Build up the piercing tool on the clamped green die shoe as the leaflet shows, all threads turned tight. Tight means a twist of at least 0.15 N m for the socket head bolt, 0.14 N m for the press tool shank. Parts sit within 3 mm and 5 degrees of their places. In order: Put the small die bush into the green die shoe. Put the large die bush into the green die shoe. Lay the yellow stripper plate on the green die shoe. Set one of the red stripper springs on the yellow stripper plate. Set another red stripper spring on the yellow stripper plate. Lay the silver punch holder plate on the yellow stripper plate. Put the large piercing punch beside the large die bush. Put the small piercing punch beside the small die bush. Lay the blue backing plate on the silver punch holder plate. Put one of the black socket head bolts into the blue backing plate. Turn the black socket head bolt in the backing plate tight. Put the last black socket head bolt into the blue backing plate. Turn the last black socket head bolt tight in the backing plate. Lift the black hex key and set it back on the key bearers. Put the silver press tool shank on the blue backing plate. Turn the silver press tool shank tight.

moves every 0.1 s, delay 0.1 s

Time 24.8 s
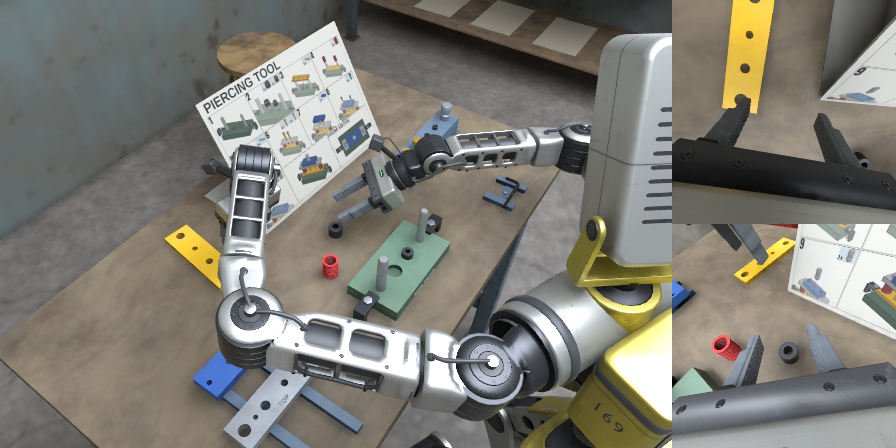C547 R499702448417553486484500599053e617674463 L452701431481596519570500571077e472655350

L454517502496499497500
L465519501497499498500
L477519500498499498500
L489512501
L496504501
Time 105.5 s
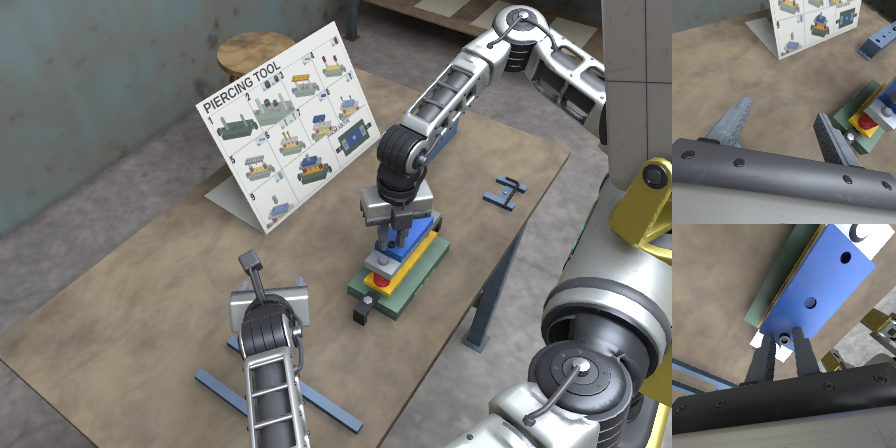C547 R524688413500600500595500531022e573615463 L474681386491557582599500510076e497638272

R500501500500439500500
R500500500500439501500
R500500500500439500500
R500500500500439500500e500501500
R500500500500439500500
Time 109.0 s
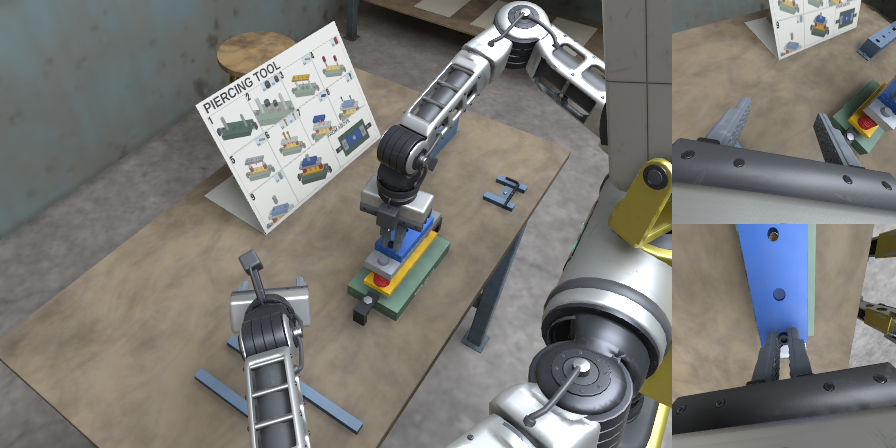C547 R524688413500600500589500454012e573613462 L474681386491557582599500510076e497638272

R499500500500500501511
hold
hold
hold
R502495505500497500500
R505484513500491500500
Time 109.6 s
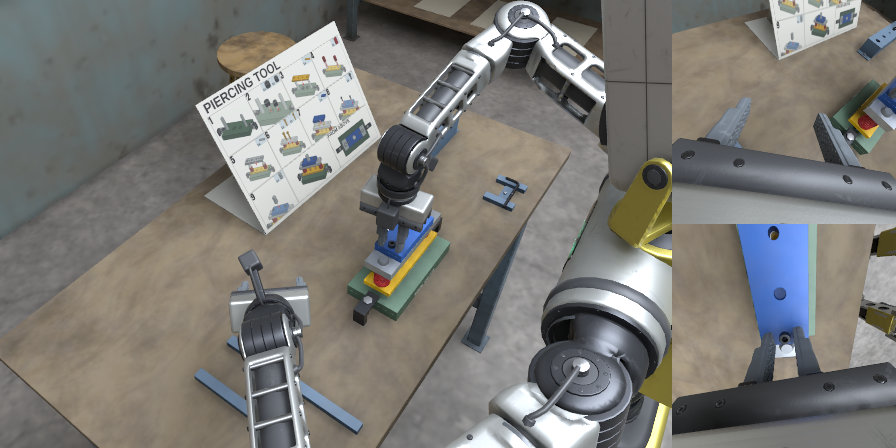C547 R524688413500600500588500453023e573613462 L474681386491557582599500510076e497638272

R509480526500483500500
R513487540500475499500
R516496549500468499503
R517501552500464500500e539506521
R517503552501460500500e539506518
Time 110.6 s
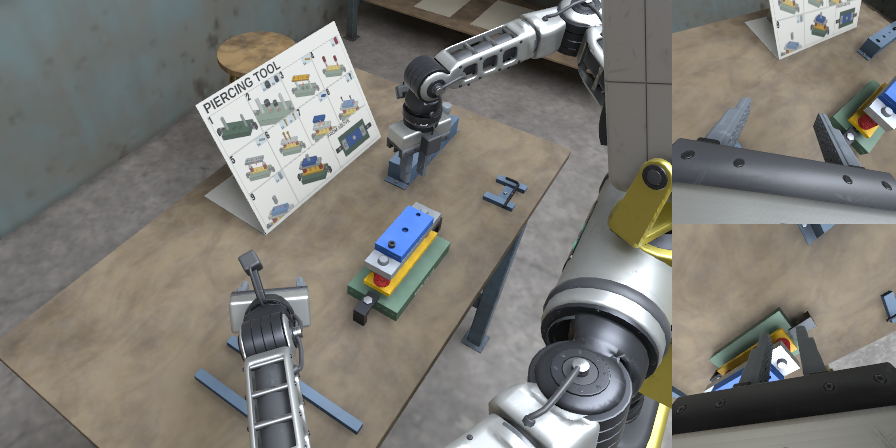C547 R538684457500600499580500561030e606618479 L474681386492557582599500510076e497638272

R516508551501452500503
R516508551500452500500
R517509551500453500500e517504501
R517510551501454500500
R516510551501456500500
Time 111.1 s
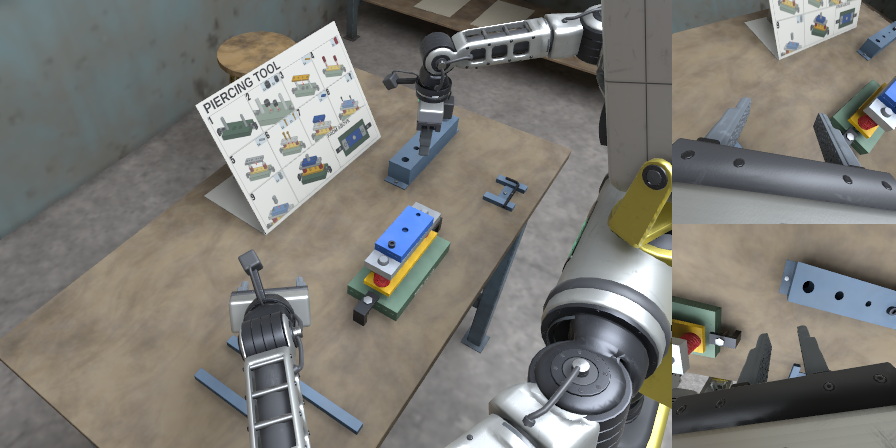C547 R547689484500600499505501600033e618623481 L474681386491557582599500510076e497638272

R516511551500458500500
R517512551500460500503
R517513550501463500500
R514514545501469500500
R511514536501476500500
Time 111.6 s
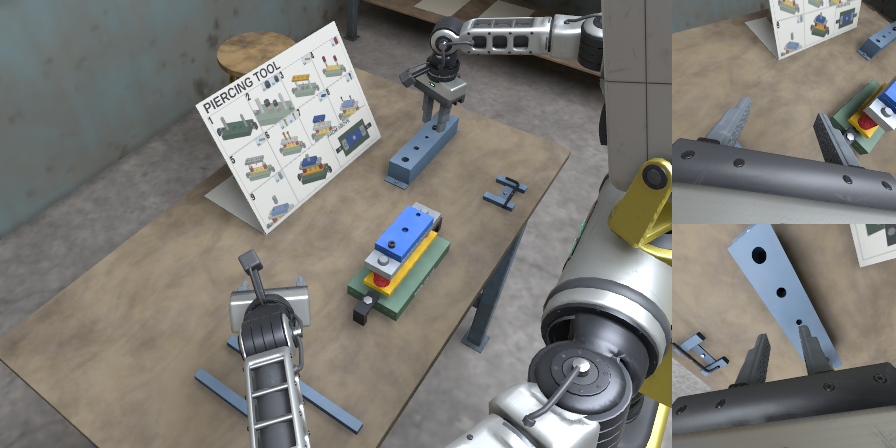C547 R556695512500600499436501577036e620627481 L474681386491557582599500510076e497638272

R507511524501485500500
R503505511500493500500
hold
hold
hold
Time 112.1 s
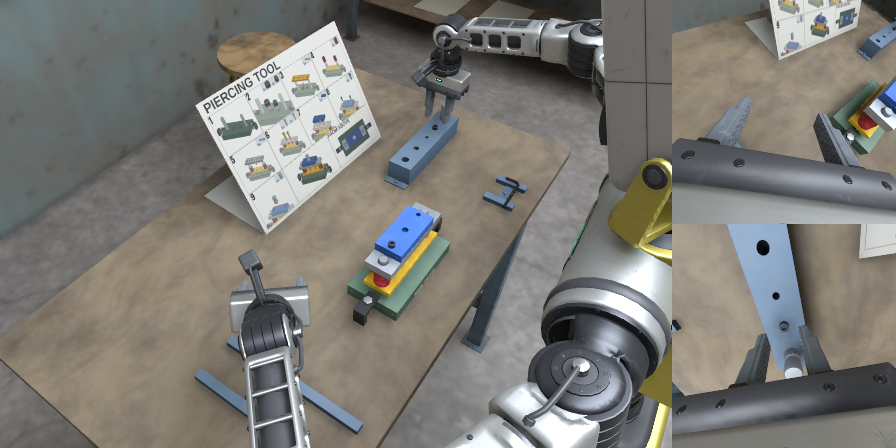C547 R559699523500600499419501559036e616630481 L474681386491557582599500510076e497638272

R499506499501500501500
R499512499501500501495
R500515499
R500514500500500500496
R500510500
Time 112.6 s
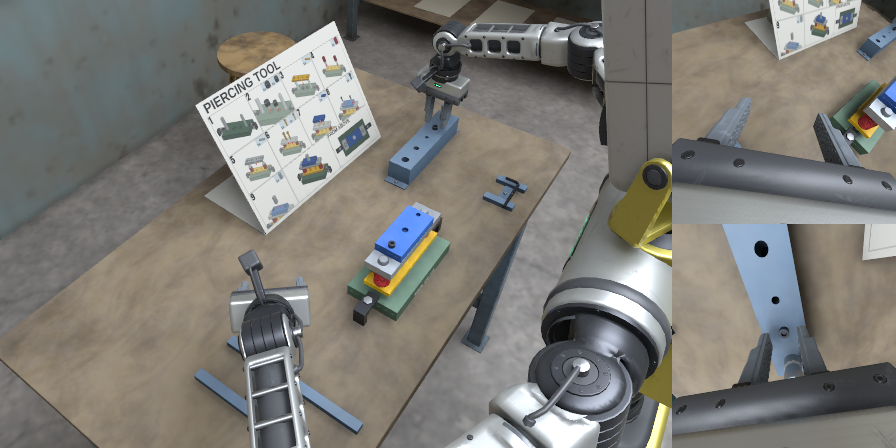C547 R559703522500600500419499559031e616631481 L474681386491557582599500510076e497638272

R499505500
R499502500
hold
hold
R500500500500500500473
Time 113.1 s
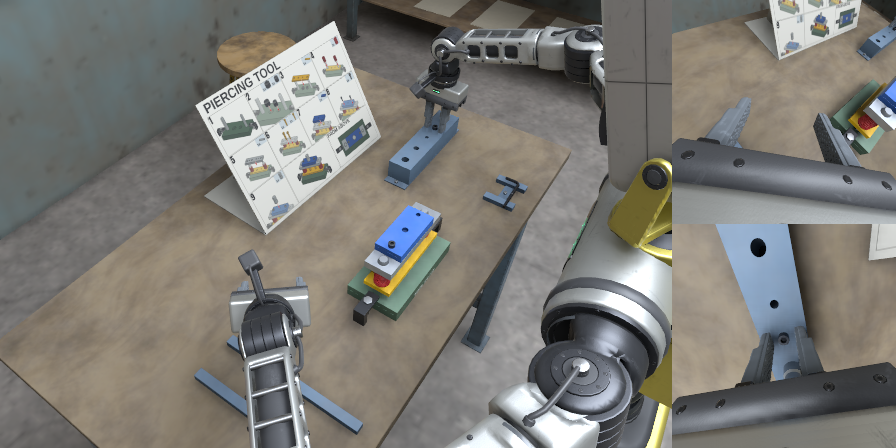C547 R559706522500600500419499559027e615633481 L474681386491557582599500510076e497638272

hold
hold
hold
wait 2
R500492500
R500484500
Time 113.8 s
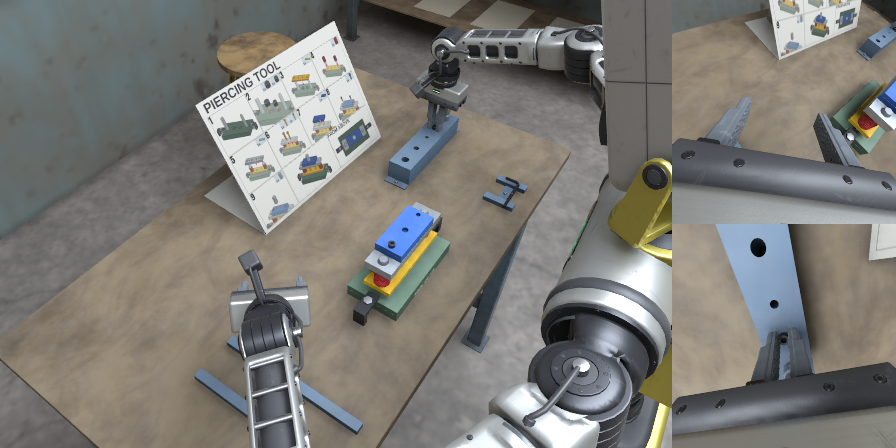C547 R559706522500600500419500559012e615633481 L474681386491557582599500510076e497638272

R500479500
R500478497500498500500
R496478483500489500500e509487500
R492479466500477499500
R489482455500467499500
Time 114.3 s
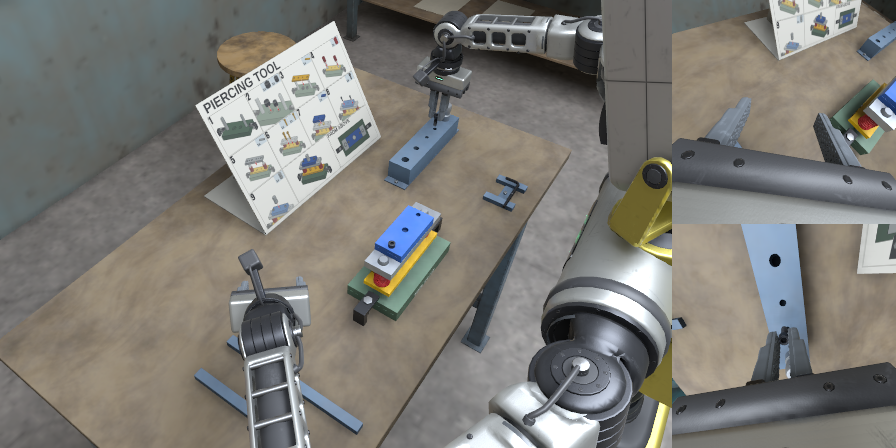C547 R558695517499600501413499549012e619628481 L474681386491557582599500510076e497638272

R489485451499461500500
R488486450499457500500
R489487449499454500500
R488488449500451500500
R488489449500449499500e493494500
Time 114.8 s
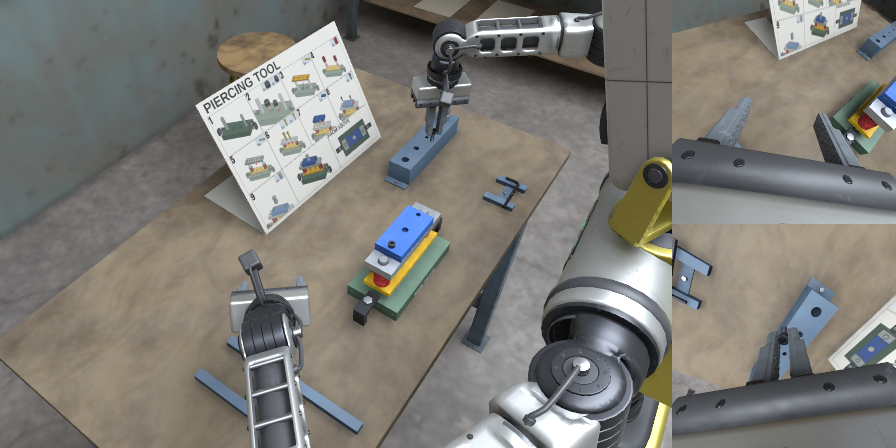C547 R552687491499600501403499475012e623625481 L474681386492557582599500510076e497637272

R487489449499448499500e489492500
R488489449499448499500e484491499
R488490449500449500500
R488491449500451500500
R488491449499453500500
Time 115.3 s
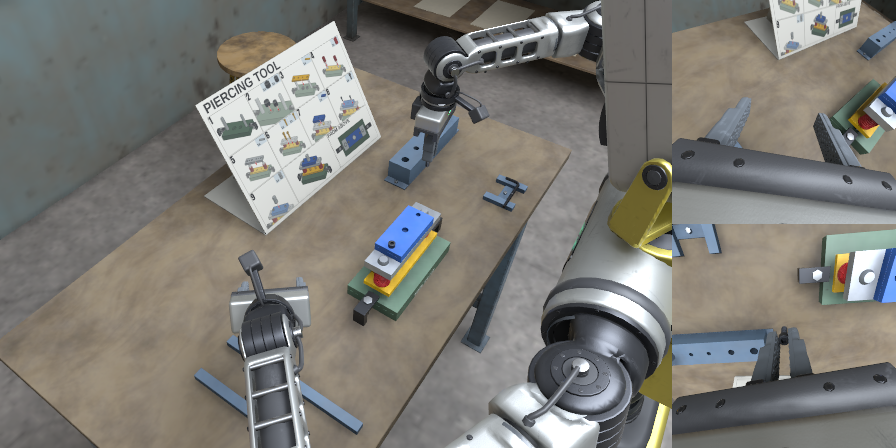C547 R546682467500600501456501410012e617621480 L474681386492557582599500510076e497638272

R488492449499455499500
R488493449500458500500e469491494
R489495451500463500500e468490492
R491502461500473500500
R493508473499484500500
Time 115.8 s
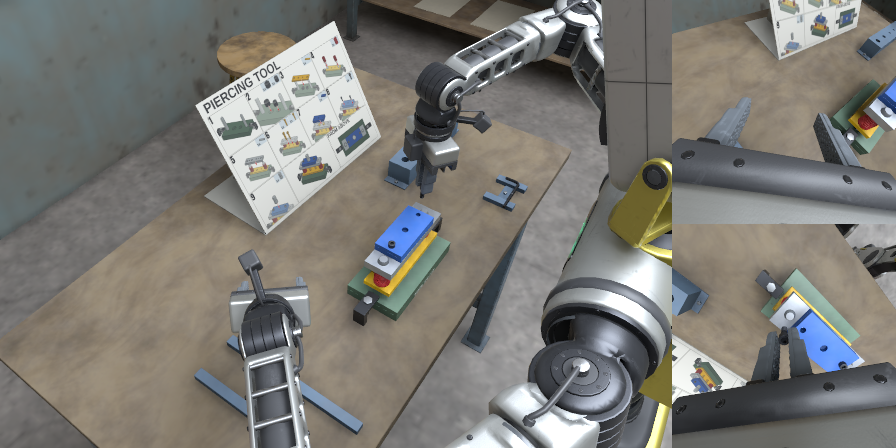C547 R540678437500600501539501408012e601617478 L474681386491557582599500510076e497638272

R497508487499493500500
hold
R500500500
R500500500500500500500
hold
R500502501
R499504501
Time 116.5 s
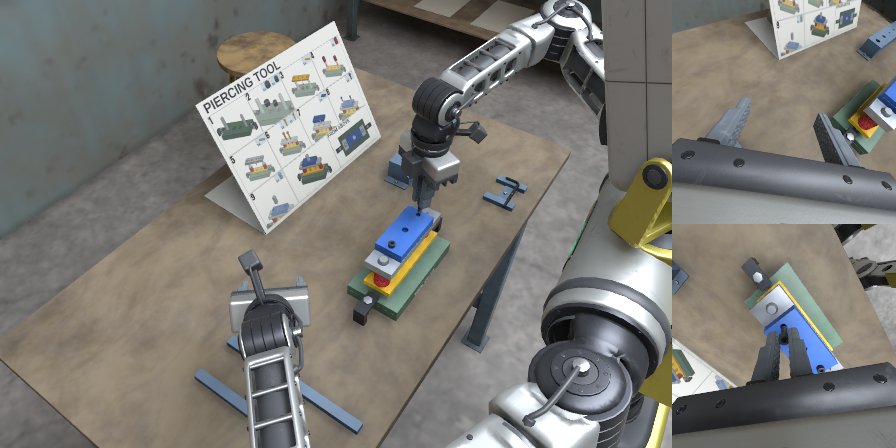C547 R539680432500600500548500412012e596618476 L474681386491557582599500510076e497638272

R499507501
R500510500
R500513500
R500514500500504501500
R500509500500525501500
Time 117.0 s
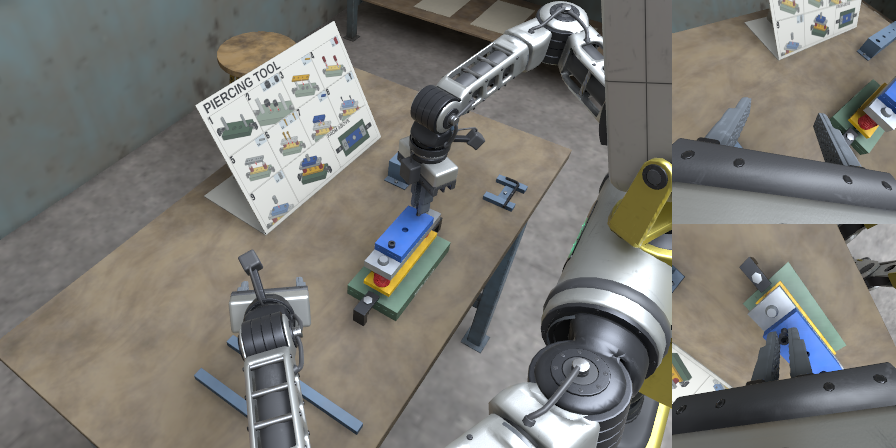C547 R539685433500600500548500412012e595620476 L474681386491557582599500510076e497638272

R500503500500547500500
R500502500500558500500e500497500
R500502500499561500500
R500501500499561500500
R500501501499561500500e501498500
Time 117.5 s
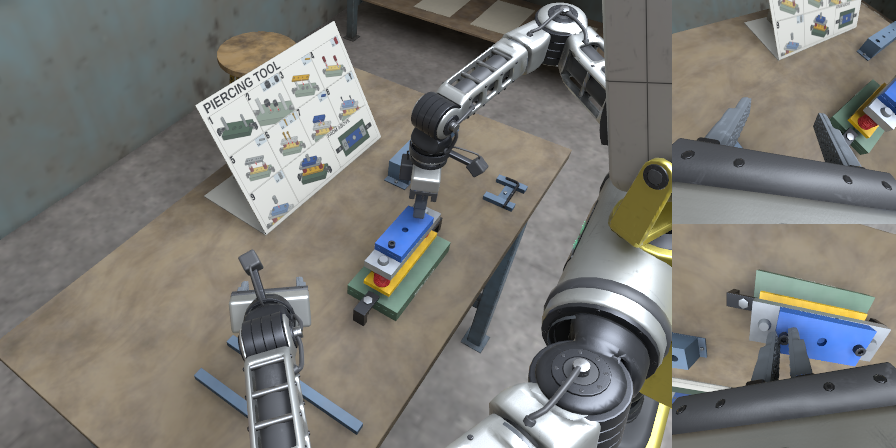C547 R539687432499600500471500404012e595620476 L474681386491557582599500510076e497638272

R500501501499561500500
R500501501500562500500
R500501501500562500500e499496499
R500501501500561500500
R501501501500561500500
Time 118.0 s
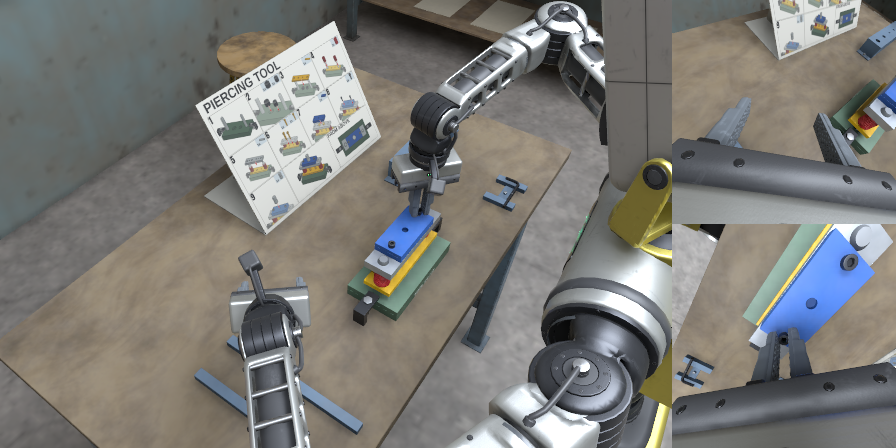C547 R538687432499600500401499485012e595619476 L474681386491557582599500510076e497638272

R501501501499561500500
R501501501499561500500e500497499
R501501501500561500500
R501501501500561499500
R501501501499561499500e500496499
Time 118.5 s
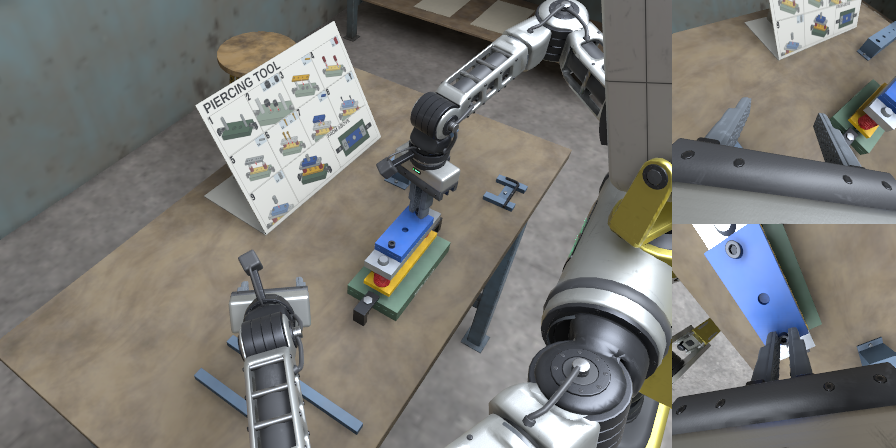C547 R538687432499600500443499582012e595618476 L474681386491557582599500510076e497638272

R501501501499561500500
R501501501500561500500
R501501500500561499500
R501501500499561499500e499495499
R501501500499561500500
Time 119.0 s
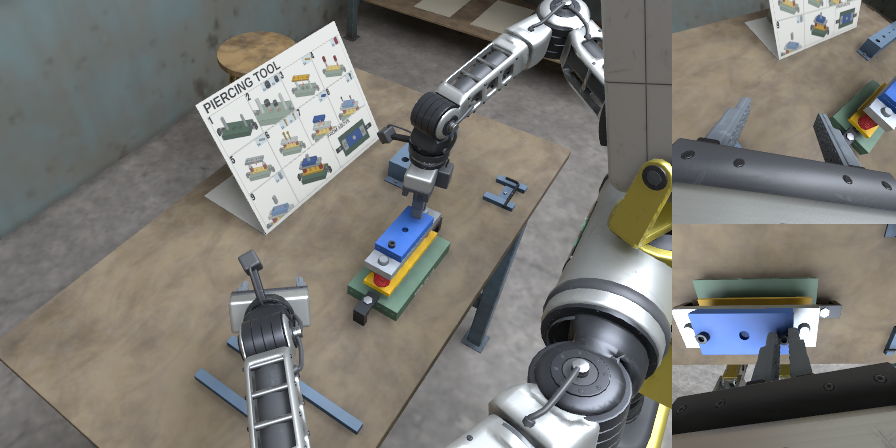C547 R538687433499600500549500587012e595617475 L474681386492557582599500510076e497638272

R501501500500561500500
R501501500500561499500
R501501500499561500500e499495498
R501501500499561500500
R501501500499557500500
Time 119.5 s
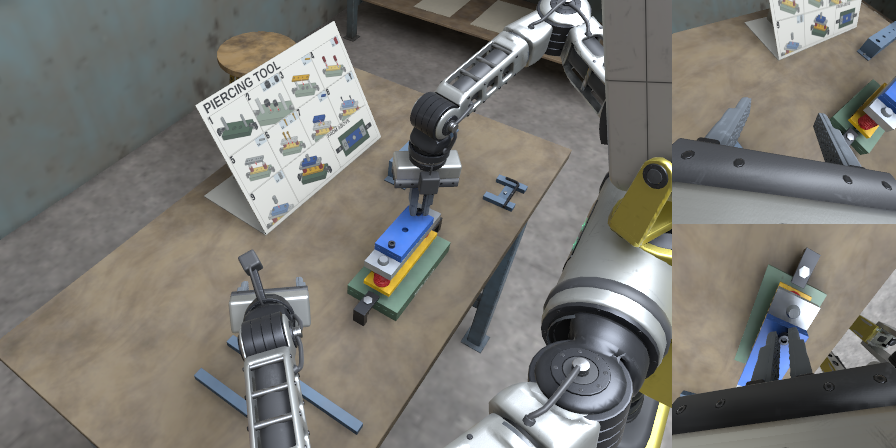C547 R538687433499600500600501494012e595614475 L474681386491557582599500510076e497637272

R500500500500537499500
R500500500500514499500
hold
hold
R500500500500500500510
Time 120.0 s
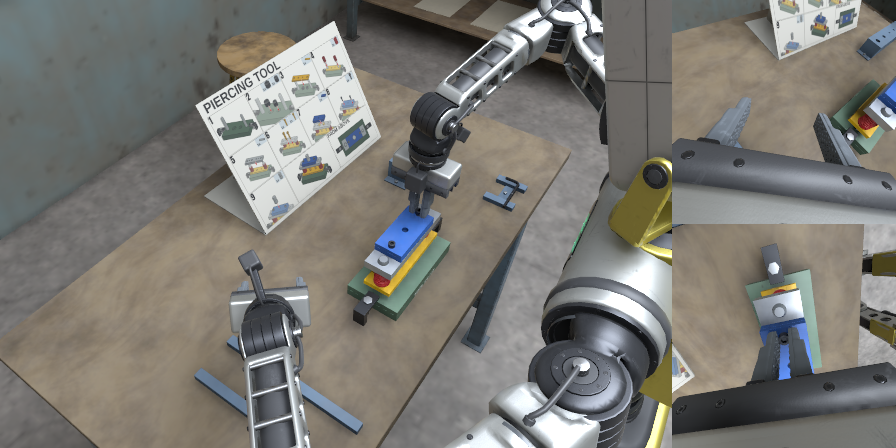C547 R538687433500600500582500442012e594613474 L474681386492557582599500510076e497637272

R500500500500500500509
hold
hold
R500500500500486500500
R500500500500463500500
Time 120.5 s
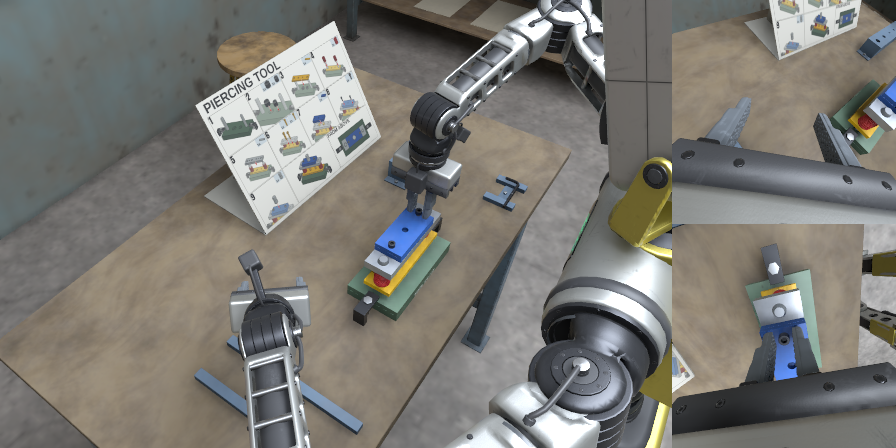C547 R539687433500600500582500442021e594613474 L474681386491557582599500510076e497637272

R500500500500446500500e501502501
R500500500500440500500
R500500500500439500500
R500500500500439500500e501503501
R500501500500439500500
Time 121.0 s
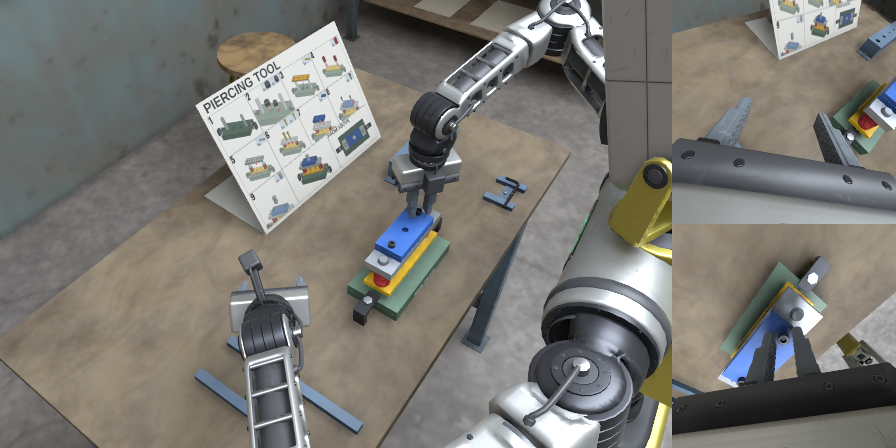C547 R539687433500600500592500540021e595615475 L474681386491557582599500510076e497637272

R500500500500439500500
R500500500500439500500
R500500500500439501500e502501501
R500500500500439501500
R500500500501439500500
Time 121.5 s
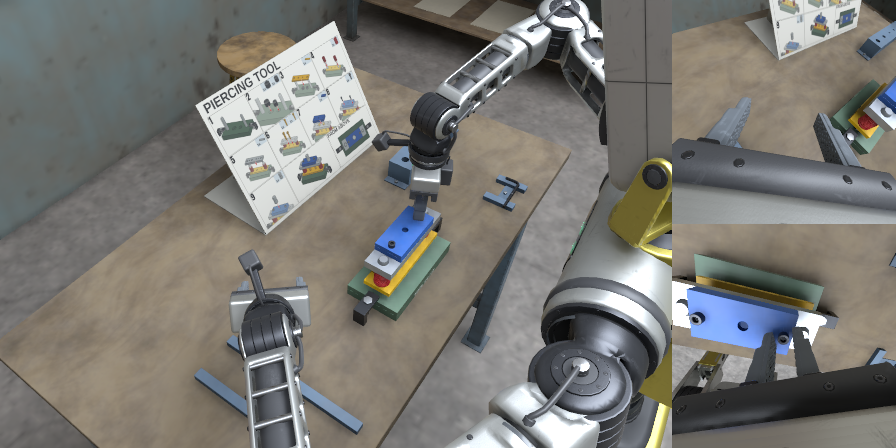C547 R539687433500600500504500600021e595617475 L474681386492557582599500510076e497638272

R500500500501439500500
R500500500500439500500e500501500
R500500500500439500500
R500500500500439500500
R500500500500439500500
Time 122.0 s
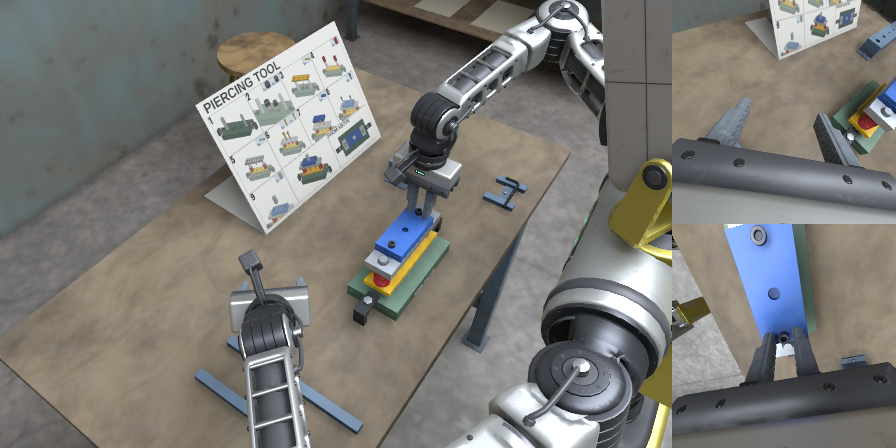C547 R538687433500600500412500547021e595618476 L474681386491557582599500510076e497638272

R500500500500439500500e500500500
R500500500500439500500
R500500500500439500500
R500500500500439500500
R500500500501439500500e499502500
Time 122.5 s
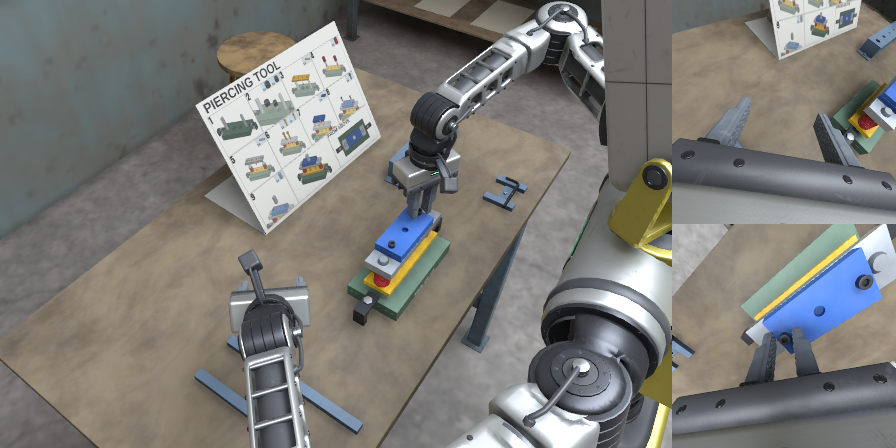C547 R539687433500600500419500441021e595620476 L474681386491557582599500510076e497638272

R500500500501439500500
R500500500500439500500
R500500500500439500500e500501500
R500500500500439500500
R500500500500452500479
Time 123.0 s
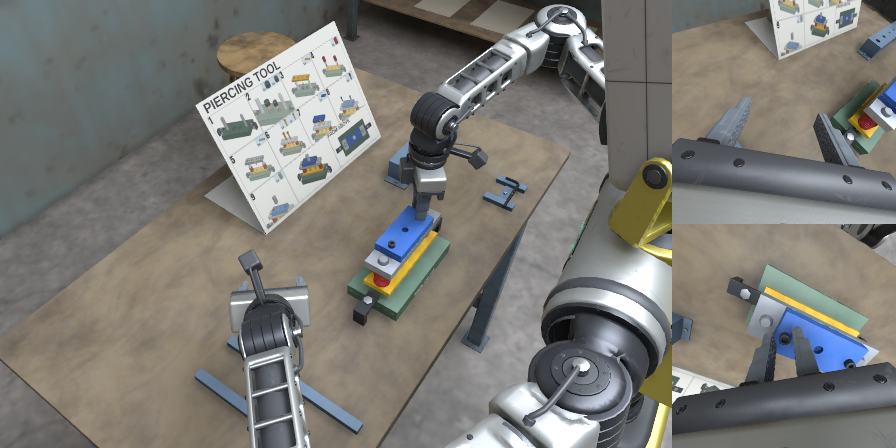C547 R539687433500600500507500400021e595621476 L474681386491557582599500510076e497638272

R500501500500476500500
R500500500
hold
R500500500500514500500
R500500500500537500500e499497499
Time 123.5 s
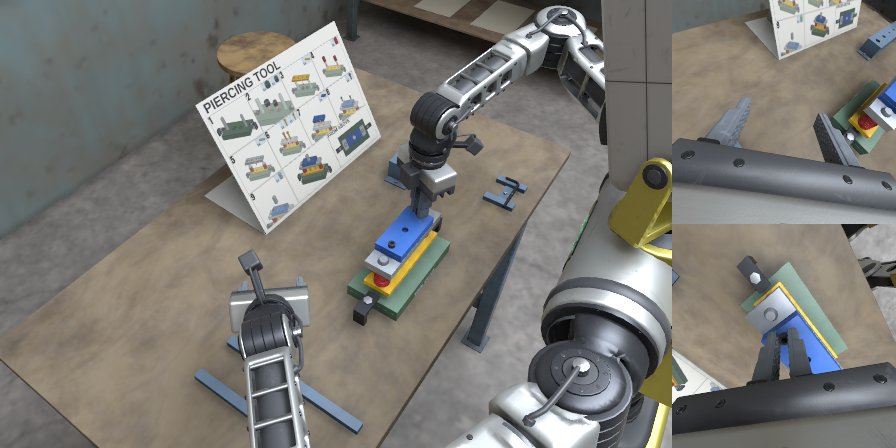C547 R539687433500600500547500412011e595622476 L474681386491557582599500510076e497638272

R500500500500554500500
R500500500500560500500
R500500501500561500500e501496500
R500500501500561500500
R500500501500561500500
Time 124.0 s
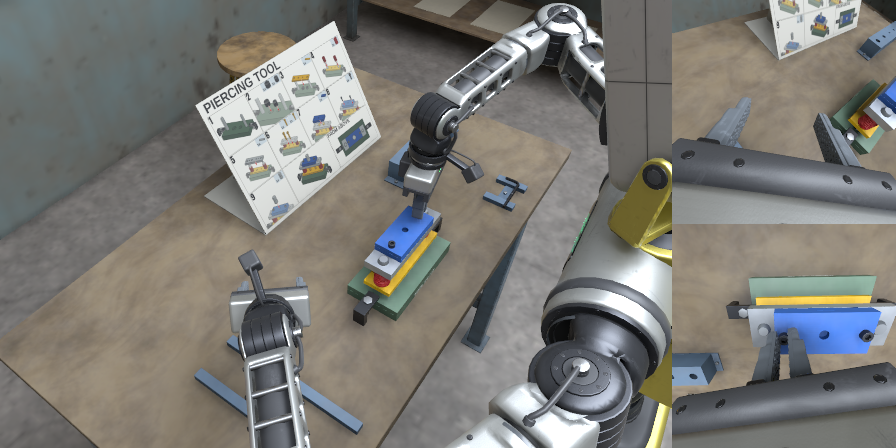C547 R539687432500600500451500413011e595621476 L474681386491557582599500510076e497638272

R500500501500562500500
R500500501500562500500e499497499
R500500501500561500500
R501500501500561500500e500495499
R501500501500561500500
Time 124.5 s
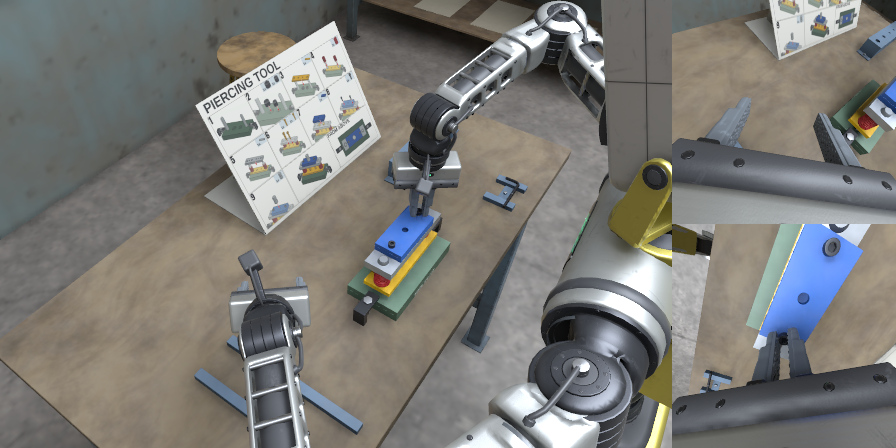C547 R538687432500600500400500496011e595619476 L474681386491557582599500510076e497638272

R501500501500561500500
R501500501500561500500
R501500501500561500500e501496500
R501500501500561500500
R501500501500561500500
